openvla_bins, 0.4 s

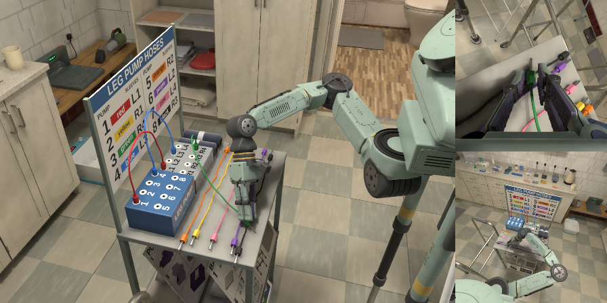R 61 175 1126, 8 100 -2, -67 5 -74, 22. Camera 858, -1 -80 -60

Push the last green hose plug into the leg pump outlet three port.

125 133 131 128 128 128 46
